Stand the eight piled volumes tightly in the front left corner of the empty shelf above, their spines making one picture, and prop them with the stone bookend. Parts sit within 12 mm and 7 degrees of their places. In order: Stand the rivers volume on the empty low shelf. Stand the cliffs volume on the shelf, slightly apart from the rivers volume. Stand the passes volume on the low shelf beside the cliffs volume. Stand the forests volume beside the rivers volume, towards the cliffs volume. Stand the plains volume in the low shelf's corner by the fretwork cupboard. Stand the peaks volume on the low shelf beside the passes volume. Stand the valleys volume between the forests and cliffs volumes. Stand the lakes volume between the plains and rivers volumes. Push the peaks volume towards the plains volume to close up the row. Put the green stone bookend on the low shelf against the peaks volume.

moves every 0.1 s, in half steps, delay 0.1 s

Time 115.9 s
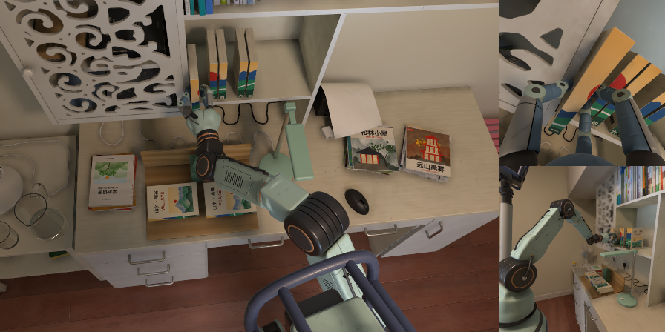C564 R485757435478503598598501522017t500477647i507511642m494511643e551710322

Rt500491499i513504502m486504502
Rt500491499i515503503m484504503
Rt500496500i514502503m485502503
Ri509501502m491501502
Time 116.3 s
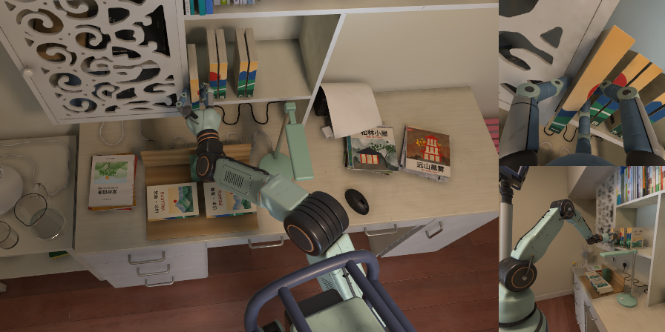C564 R485757435478503598598501522037t500468646i519514644m481515645e551710322

Rt500502501i505501502
R501500498m497500501
R501500485
R503498469i501500500
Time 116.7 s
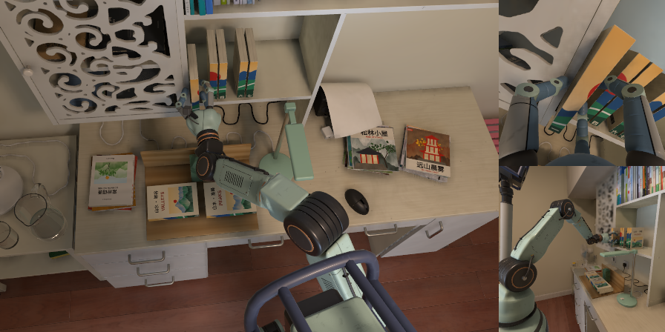C564 R485757435478503598598501522044t500469647i526515647m475515646e551709321

R506498451
R507498443
R511498455498508499500
R513496477494516498500
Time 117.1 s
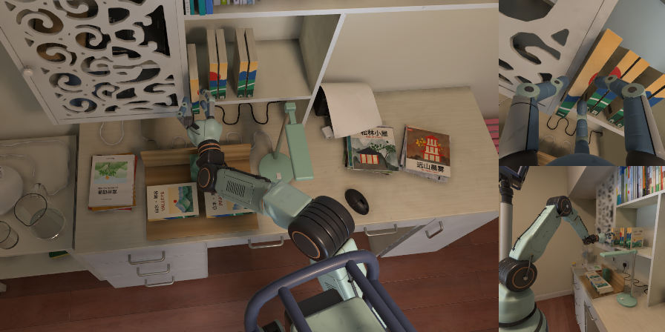C564 R487757424478503598598502521045t500469647i526515646m474515646e552705316

R514494492491520496500
R515492499490520498500
R515492501490520498500
R514494503492520499500
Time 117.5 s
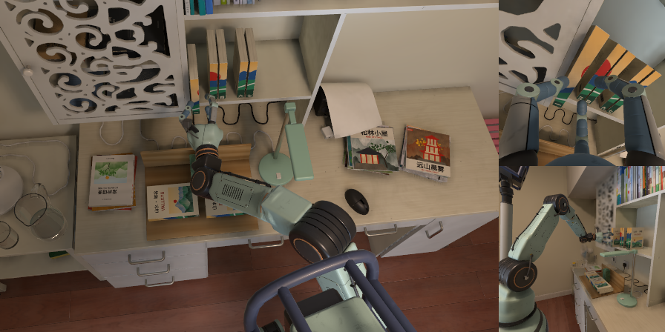C564 R490755423492509599600501507045t500469647i526515646m474515646e551704314

R508498512494516498500
R502498522496510499500
R499500532
R497500535
